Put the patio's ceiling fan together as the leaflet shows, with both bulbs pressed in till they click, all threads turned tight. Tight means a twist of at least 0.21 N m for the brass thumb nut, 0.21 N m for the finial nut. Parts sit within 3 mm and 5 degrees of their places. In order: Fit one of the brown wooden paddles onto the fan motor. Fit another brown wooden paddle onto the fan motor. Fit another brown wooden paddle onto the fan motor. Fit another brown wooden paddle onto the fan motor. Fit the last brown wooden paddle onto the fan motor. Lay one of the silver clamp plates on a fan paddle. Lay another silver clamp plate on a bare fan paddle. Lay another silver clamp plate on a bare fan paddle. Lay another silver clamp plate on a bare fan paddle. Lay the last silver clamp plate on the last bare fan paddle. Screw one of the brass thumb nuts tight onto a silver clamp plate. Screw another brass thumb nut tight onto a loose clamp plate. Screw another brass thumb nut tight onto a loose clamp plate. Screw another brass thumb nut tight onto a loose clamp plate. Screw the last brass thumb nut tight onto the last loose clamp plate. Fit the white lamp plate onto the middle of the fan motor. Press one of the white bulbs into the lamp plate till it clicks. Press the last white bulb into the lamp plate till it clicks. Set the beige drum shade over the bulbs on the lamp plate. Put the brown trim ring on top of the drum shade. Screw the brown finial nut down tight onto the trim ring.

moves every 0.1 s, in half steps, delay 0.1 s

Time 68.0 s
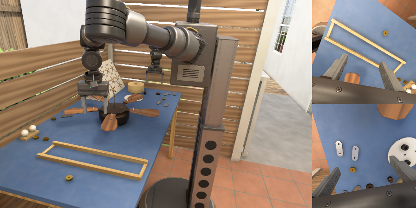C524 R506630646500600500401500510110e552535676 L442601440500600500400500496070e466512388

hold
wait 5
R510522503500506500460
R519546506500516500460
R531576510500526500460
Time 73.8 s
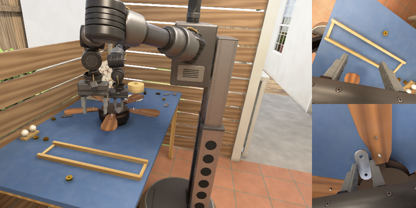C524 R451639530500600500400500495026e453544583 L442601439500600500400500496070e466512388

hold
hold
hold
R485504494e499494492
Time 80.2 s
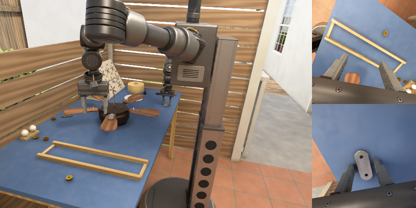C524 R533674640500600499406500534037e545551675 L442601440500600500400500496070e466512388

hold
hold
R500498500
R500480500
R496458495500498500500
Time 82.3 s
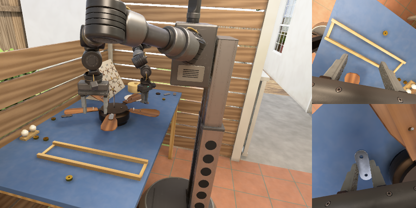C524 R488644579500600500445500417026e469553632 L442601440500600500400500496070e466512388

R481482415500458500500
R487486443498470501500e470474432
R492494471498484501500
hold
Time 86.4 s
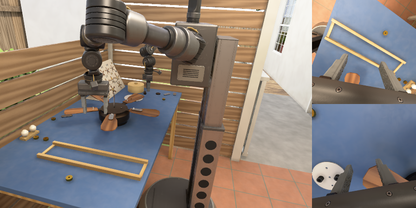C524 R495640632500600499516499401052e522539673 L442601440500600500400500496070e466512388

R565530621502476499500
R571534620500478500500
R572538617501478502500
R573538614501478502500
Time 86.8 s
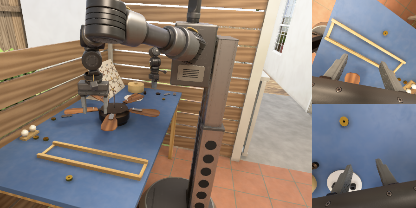C524 R508645655500600499530499405052e549538676 L442601440500600500400500496070e466512388

R573538614502476499500
R575538614502476499500
R573538614500478500500
R574538616501478502500
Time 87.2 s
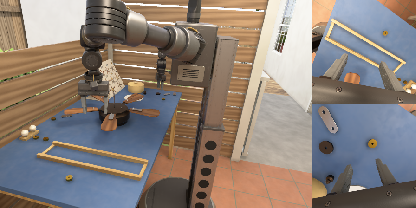C524 R524653680500600499546499411052e562536675 L442601440500600500400500496070e466512388

R573538614501478502500
R568542606502478499500
R558548590502482499500
R539554563502488499500
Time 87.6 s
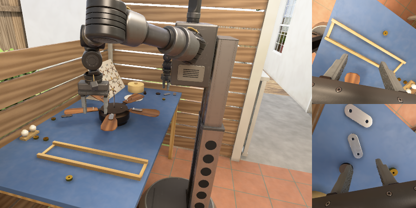C524 R535660698500600499556499417052e561537675 L442601440500600500400500496070e466512388

R522556533500494500500
R505546509e464532500
R502526499e487518498
Re501506497
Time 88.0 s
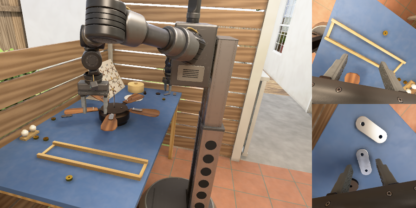C524 R539669704500600499560499420052e551543676 L442601440500600500400500496070e466512388

hold
hold
hold
hold
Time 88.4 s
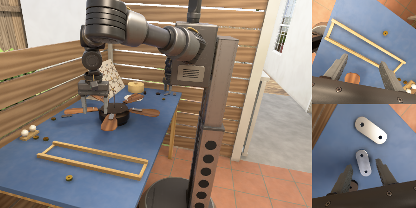C524 R539669704500600500560500420052e551544676 L442601440500600500400500496070e466512388

hold
R497512497
R494522496
R494528496
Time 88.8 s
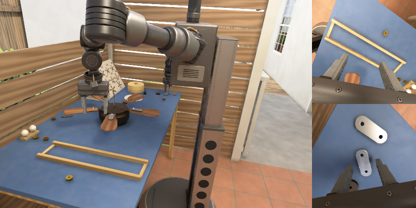C524 R539670704500600500560500420052e551544676 L442601440500600500400500496070e466512388

R497526499500500500463
hold
R500508500
hold
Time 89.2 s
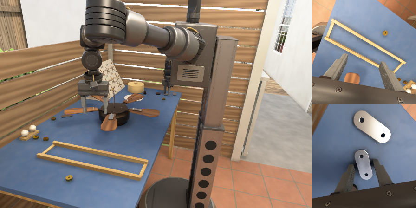C524 R538674704500600500560500420028e548548675 L442601440500600500400500496070e466512388

hold
hold
R500498500
R500478500
R496454495
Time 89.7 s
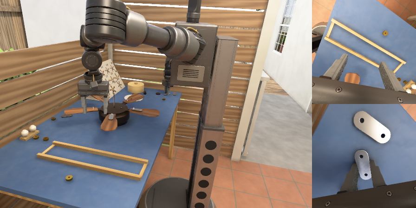C524 R538674704500600500560500420026e548548675 L442601440500600500400500496070e466512388

R477438476500508500500
R452436453500518500500
R426444432500530500500
R411452419500536500500
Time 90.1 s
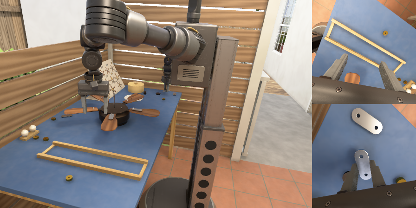C524 R534664700500600500555500417026e555540676 L442601440500600500400500496070e466512388

R404460412499538498500
R404462410499538498500
R404462410500538500500
R406462410500538500500
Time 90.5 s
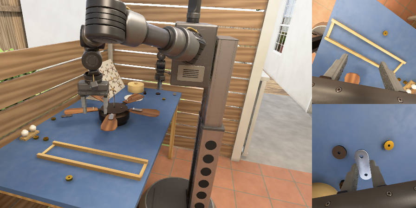C524 R517655684500600500534500406026e555537676 L442601440500600500400500496070e466512388

R403462409498538501500
R403462409498540501500
R401464409500540500500
R404466410500540500500
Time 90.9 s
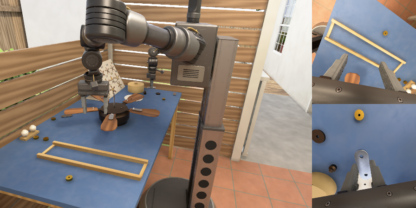C524 R499647667500600500509500400026e546540676 L442601440500600500400500496070e466512388

R403472409500540500500
R403480409500540500500
R400488405500540500500
R400494405500538500500e379518463
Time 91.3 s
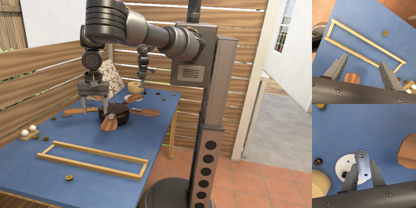C524 R478640647500600500479500402026e522546672 L442601440500600500400500496070e466512388

R400498405500538500500e378518453
R400502405500538500500e377514443
R400502405500540500500e378506434
R400502407500540500500e382500426
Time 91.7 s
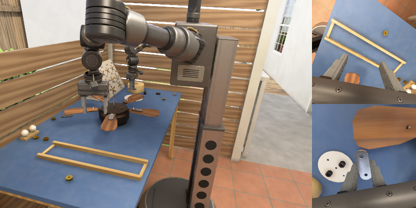C524 R461640631500600500458500409026e505548665 L442601440500600500400500496070e466512388

R400502407500538500500e385490419
R402502407498538501500e394492414
R404500410501536502500
R413500418501534502500
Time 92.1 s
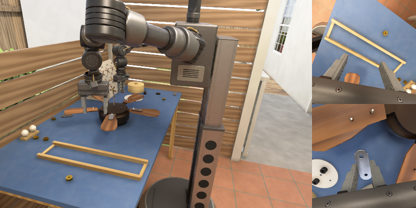C524 R442640614501600500437500422026e483547650 L442601440500600500400500496070e466512388

R431500435501526502500
R453502455500520500500
R476502479
hold
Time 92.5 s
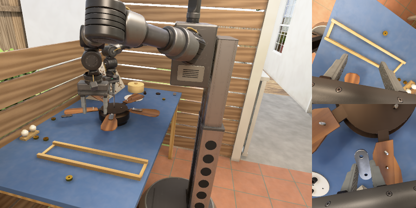C524 R428640600500600500423501436026e471548636 L442601439500600500400500496070e466512388

R500502500
hold
hold
R483502493
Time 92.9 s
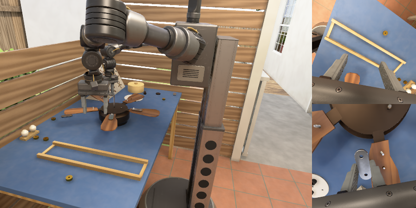C524 R427640599500600500422500437026e470549635 L442601440500600500400500496070e466512388

R466504486
R449506480
R444508479
R454512484
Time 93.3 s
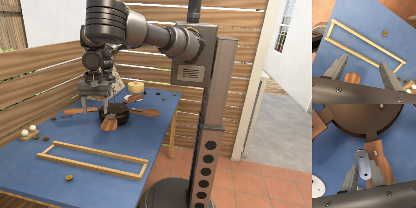C524 R422640597501600500422500437026e467549630 L442601440500600500400500496070e466512388

R471520491501500502500
R490526497
R497530499
R501532502
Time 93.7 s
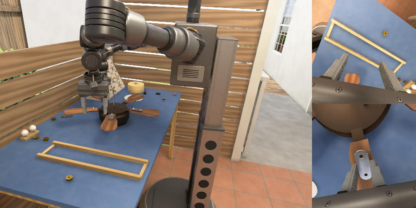C524 R415643595500600500423500437026e463551623 L442601440500600500400500496070e466512388

R501530502
R500520500
hold
hold
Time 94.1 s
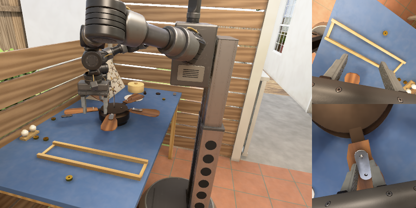C524 R415648595500600500422500437026e463554621 L442601440500600500400500496070e466512388

hold
R502504499500500500514
hold
hold
hold
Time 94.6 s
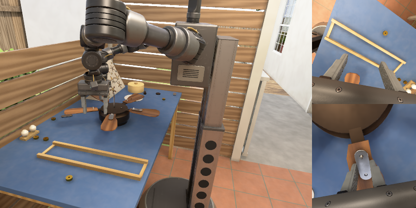C524 R415648595500600500422500437030e463554622 L442601440500600500400500496070e466512388

hold
hold
R500490500
R500466500
R515450512500502500512
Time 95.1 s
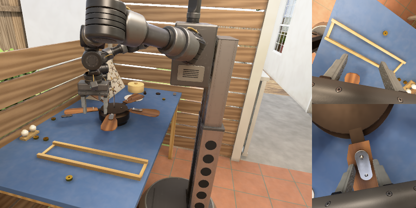C524 R415647595500600500422500437040e463553622 L442601440500600500400500496070e466512388

R541450533500506500500e526460563
R571466558500512500500e548458591
R592484576500516500500e562470601
R605496584499518498500e581484607
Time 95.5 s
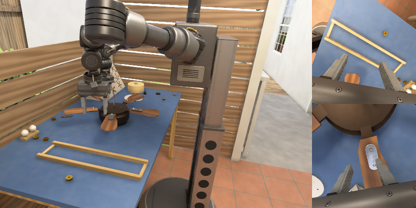C524 R422639600499600501420500440052e468547632 L442601439500600500400500496070e466512388

R607504584499518498500e590494602
R606502582499518498500e596494596
R605502583499518498500e597494585
R607502584499518498500e603492579
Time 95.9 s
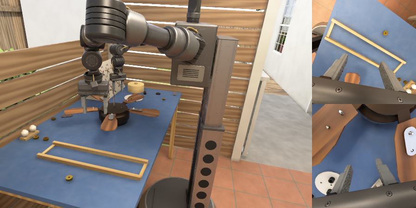C524 R444639618500600500413500451052e488545656 L442601440500600500400500496070e466512388

R608502586500518500500e609492572
R608502586500518500500e616490566
R607504584500518500500e619488558
R605504583499518498500
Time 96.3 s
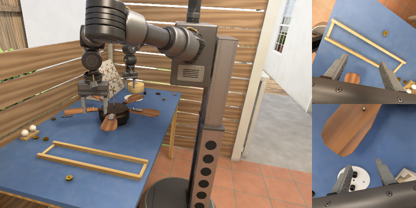C524 R462638632500600500408500460052e505544666 L442601440500600500400500496070e466512388

R607506584499518498500
R605510584500518500500
R605516583500516500500
R605520583500518500500
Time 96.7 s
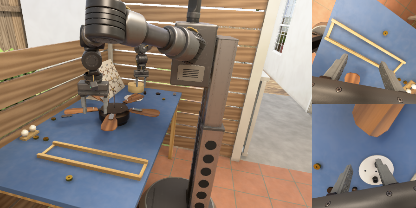C524 R482639648500600500404500472052e528541674 L442601440500600500400500496070e466512388

R605526583500518500500
R605530583500518500500
R604532581500518500500
R602532581500518500500
